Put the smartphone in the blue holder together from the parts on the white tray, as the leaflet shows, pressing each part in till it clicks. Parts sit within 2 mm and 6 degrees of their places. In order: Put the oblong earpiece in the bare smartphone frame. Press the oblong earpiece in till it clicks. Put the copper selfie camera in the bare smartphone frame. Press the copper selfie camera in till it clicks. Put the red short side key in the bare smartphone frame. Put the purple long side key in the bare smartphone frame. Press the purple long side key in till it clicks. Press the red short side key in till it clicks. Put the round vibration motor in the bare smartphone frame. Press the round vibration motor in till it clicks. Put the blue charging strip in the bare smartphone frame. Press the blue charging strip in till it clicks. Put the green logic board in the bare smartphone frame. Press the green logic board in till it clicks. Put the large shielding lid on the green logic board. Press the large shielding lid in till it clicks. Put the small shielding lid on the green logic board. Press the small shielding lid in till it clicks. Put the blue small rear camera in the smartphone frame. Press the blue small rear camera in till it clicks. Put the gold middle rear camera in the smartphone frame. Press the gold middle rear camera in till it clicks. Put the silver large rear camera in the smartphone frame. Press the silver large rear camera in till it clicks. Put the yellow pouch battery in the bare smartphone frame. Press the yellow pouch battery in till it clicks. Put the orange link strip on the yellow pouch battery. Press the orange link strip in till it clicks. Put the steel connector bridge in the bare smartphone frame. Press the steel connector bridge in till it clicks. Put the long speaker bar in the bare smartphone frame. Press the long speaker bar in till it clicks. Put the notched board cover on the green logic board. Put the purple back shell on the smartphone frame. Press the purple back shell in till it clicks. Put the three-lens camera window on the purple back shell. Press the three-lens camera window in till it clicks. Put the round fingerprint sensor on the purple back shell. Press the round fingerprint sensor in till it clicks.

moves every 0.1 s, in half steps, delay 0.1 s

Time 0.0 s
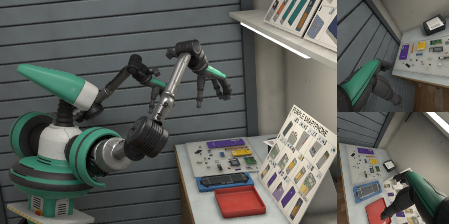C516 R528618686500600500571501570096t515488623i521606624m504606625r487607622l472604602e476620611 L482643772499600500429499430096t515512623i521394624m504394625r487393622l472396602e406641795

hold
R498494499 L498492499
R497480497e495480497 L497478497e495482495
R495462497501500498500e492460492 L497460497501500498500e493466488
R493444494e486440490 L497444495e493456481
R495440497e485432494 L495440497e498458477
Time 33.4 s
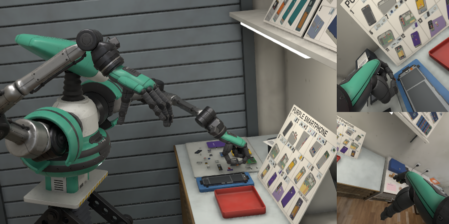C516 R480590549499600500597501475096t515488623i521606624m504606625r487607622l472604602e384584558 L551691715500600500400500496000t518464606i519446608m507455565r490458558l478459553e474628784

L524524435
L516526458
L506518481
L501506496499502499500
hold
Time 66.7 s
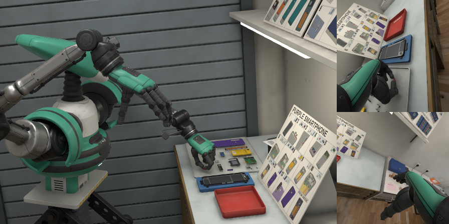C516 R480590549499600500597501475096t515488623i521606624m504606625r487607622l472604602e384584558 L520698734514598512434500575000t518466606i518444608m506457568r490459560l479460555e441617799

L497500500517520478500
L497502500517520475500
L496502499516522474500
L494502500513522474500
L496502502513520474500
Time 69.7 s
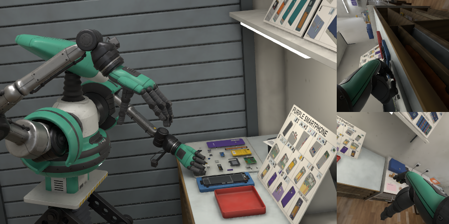C516 R480590549499600500597501475096t515488623i521606624m504606625r487607622l472604602e384584558 L520701734579559514483500599000t517466606i518444609m506457568r490459560l479460555e425627800

Li500501499
Lt500501500i500499500
Lt500502500i500498500
L500500500t500502500i499497500
Lt500503500i499494500m500500502r500500502l500500502
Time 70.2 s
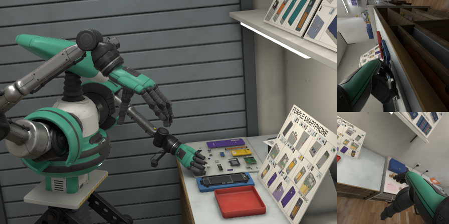C516 R480590549499600500597501476096t515488623i521606624m504606625r487607622l472604602e384584558 L520701734579559514483500599003t517467606i518443608m506457568r490459560l479460555e426627800

Lt501501500m500500505r500501503l500501503
Li500498499m500500505l500501504
Lm500500502r500500502
L500496500m500500502r500500502
L500492500
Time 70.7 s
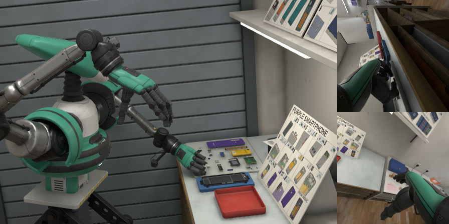C516 R480590549499600500597501475096t515488623i521606624m504606625r487607622l472604602e384584558 L520701734579559514483500599006t518468606i518438608m506457572r491460564l478461559e425627800

L499486501r500500502
L500482500l500500501
L500480500
L500480500t500497500i500502500
L499486501500506503500t500498500i500501500
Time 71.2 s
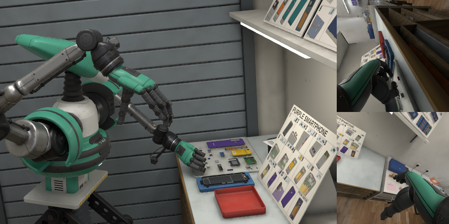C516 R480590549499600500597501475096t515488623i521606624m504606625r487607622l472604602e384584558 L520697734579559514483500599006t518468606i518438608m506457574r491460566l478461560e425624800

L500492503499512507500t500496499i500503499m500500498r499499498l501500498
L500496503499520513500t500499500i500501500m500500501r499500500l501500500
L500498503499526516500t500499499i500502499m500499500l500500499
L501498501499530518500t500501501i500501501m500499502r500500501l500500501
L501496501501530520500t500501500i500501500m500500501
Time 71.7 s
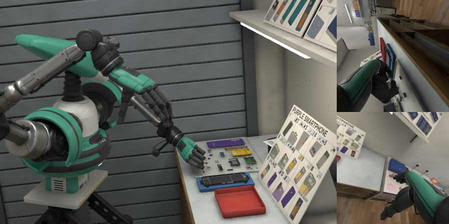C516 R480590549499600500597501475096t515488623i521606624m504606625r487607622l472604602e384584558 L520696734575566501499499600002t518465606i518440607m506457573r490460566l479461559e429616800

L500496500501530520500t500498499i500503499m500500498r500499498l500500498
L500498500502528518500t500500499i500501500m499500500r500500501l501500500
L500498503504528520500t500498499i500503499m500500499r500500499l500500499
L500498503505530518500t500500501i500499501m500500502r500500501l500500501
L500498503505530518500m500500501l500500501
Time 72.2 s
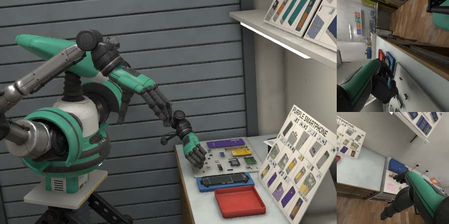C516 R480590549499600500597501475096t515488623i521606624m504606625r487607622l472604602e384584558 L519695734561578485525500597000t518464605i518443607m506457573r490460565l479461559e439607798

L500498500507528520500r500500501
L500498500508528518500
L500498500509530517500
L501498501509530517500
L501498499511528518500
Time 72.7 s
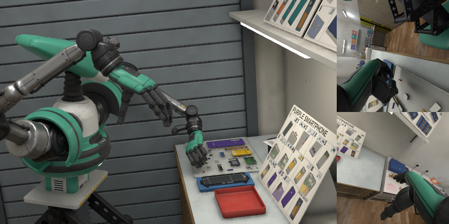C516 R480590549499600500597501475096t515488623i521606624m504606625r487607622l472604602e384584558 L519695734543587476549500587001t518465606i519441608m506457574r490460566l478461560e446612797

L503498500512528516500
L501500499513530515500
L501500499512530514500
L501500499513528515500
L503500500515528513500
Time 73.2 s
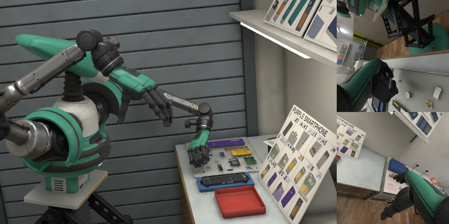C516 R480590549499600500597501475096t515488623i521606624m504606625r487607622l472604602e384584558 L518695733524594477570500572001t518465606i519441608m506457574r490460566l478461560e455624795

L501500499516528512500
L501500499516530512500
L503500497517530511500
L503502497517528511500
L501502496517528508500
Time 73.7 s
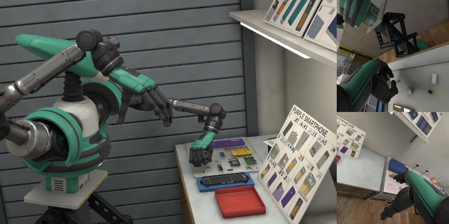C516 R480590549499600500597501475096t515488623i521606624m504606625r487607622l472604602e384584558 L518696733509599486586500551001t518465606i519441608m506457574r490460566l478461560e465636789

L501500496517530508500
L500500497517528508500
L500502497516522506500
L501502499513516504500
L501500499507510501500
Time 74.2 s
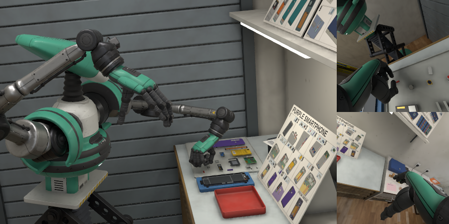C516 R480590549499600500597501475096t515488623i521606624m504606625r487607622l472604602e384584558 L518696733501600498595500531001t518465606i519441608m506457574r490460566l478461560e473642782

hold
hold
hold
L499512499500494500500
L499522499499488501500
L499526499499486501500
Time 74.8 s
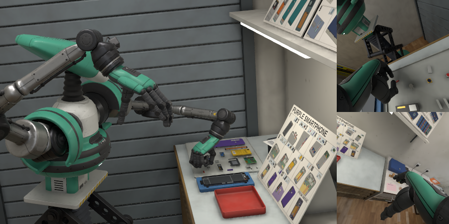C516 R480590549499600500597501475096t515488623i521606624m504606625r487607622l472604602e384584558 L518698733500600500595500530001t518465606i519441608m506457574r490460566l478461560e474643780

L501522499500488500500
L501516499500492500500
L500510497500494500500
L499504499
hold
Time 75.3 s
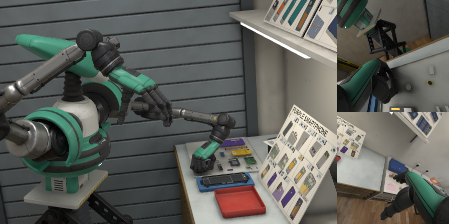C516 R480590549499600500597501475096t515488623i521606624m504606625r487607622l472604602e384584558 L518702732500600500593500538001t518465606i519441608m506457574r490460566l478461560e473644780

hold
L501500501499500499500
hold
L501498501
hold
Lt500496500i501505500
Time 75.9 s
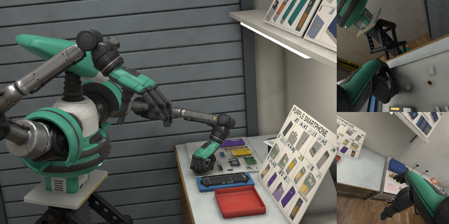C516 R480590549499600500597501476096t515488623i521606624m504606625r487607622l472604602e384584558 L518702733500600500592500538001t518465606i519441608m506457574r490460566l478461560e473644781

hold
Lt500496500i500505500
Lt500497500i500504499
L500498500t500497500
L500496500t500498498i501504498m500500499r500500499l500500499
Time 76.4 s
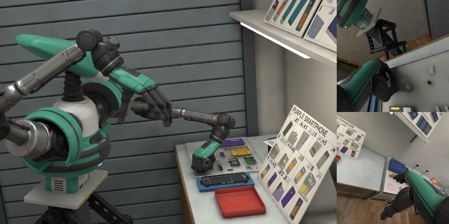C516 R480590549499600500597501476096t515488623i521606624m504606625r487607622l472604602e384584558 L518702733500600500592500538000t518461607i519446608m506457574r490460566l478461560e473644781

L500492500t500497497i501505497m500500497r500500497l501500498
L500486500t500495496i501507496m500500497l501500497
L500482500t501494497m500500497r500500497
L499478499t501493496i501507496m500500497r500500497l500500497
L499480499t501492496m500500497r500500497
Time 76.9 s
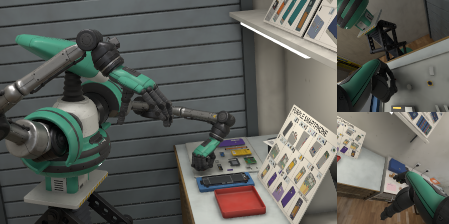C516 R480590549499600500597501476096t515488623i521606624m504606625r487607622l472604602e384584558 L518700733500600500592500538000t517461606i519447608m506457571r490460563l479461557e473644781

Li502508495m500500497l500499498
Lt501491495i502509495m500500497r500499498l501499498
hold
Lt501490494i500510493m500499498r500499498l500499498
L500494500500496500500
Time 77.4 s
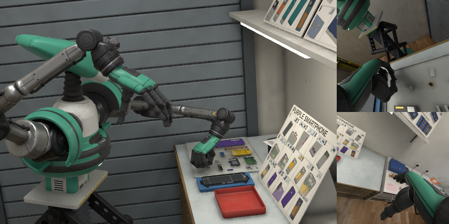C516 R480590549499600500597501475096t515488623i521606624m504606625r487607622l472604602e384584558 L518697732500600500592500538000t518461606i522448609m506457566r490459559l479460554e473643781

L500486500499488499500t502489493i501511492m500499498r500499498
L503478494496478499500
L506474487494470497500t503488493m500499498r500499498l500499499
L512474475493464496500
L517480467493462496500
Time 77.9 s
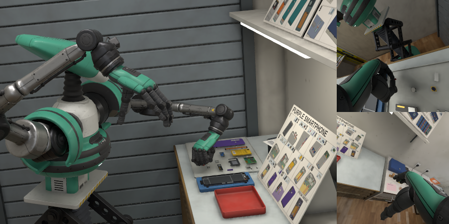C516 R480590549499600500597501476096t515488623i521606624m504606625r487607622l472604602e384584558 L519694731501600498586500550000t517461606i519447609m506455563r490458557l478459552e471641783

L518484460493462496500
L519490455493462496500
L520492454493462496500
L523494454493462493500
L522496452493462493500
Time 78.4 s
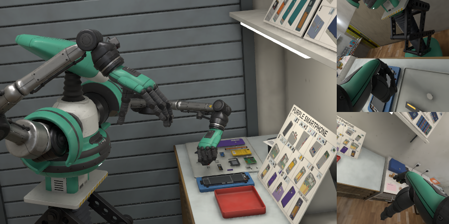C516 R480590549499600500597501475096t515488623i521606624m504606625r487607622l472604602e384584558 L524690721506600494565501576000t517461606i519448608m506455563r490458556l478458551e470640784

L520498454494462492500
L520500454495462493500
L520502454495462493500
L520504451495462493500
L520504454497462492500
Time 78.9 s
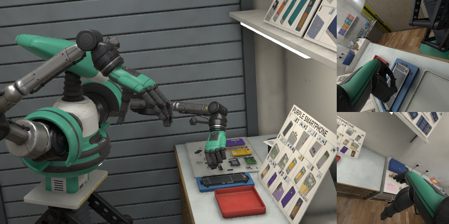C516 R480590549499600500597501475096t515488623i521606624m504606625r487607622l472604602e384584558 L530690709514599493536501593000t517461606i519448608m506455563r490458556l478458551e470641784

L519504455497462492500
L517506461498462490500
L514510467498462490500
L510514474498462490500
L506516481498466493500
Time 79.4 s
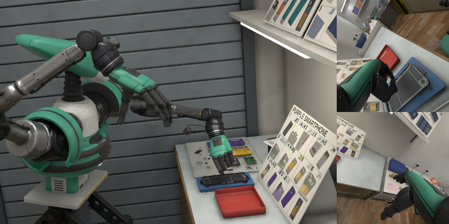C516 R480590549499600500597501475096t515488623i521606624m504606625r487607622l472604602e384584558 L535691698522597497503502600000t518461606i519448608m506455563r490458556l478458551e470643784

L504516490500472494500
L503512494500482494500
hold
hold
hold
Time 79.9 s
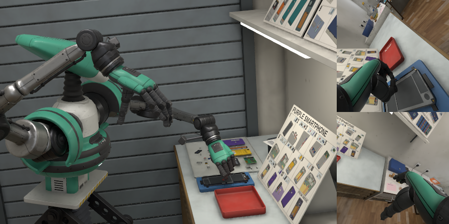C516 R480590549499600500597501475096t515488623i521606624m504606625r487607622l472604602e384584558 L536694696527596502483503598000t518461606i519448608m506455563r490458556l478458551e469643784

L500506500
L501510499
L501512499
L501510499
L500508500
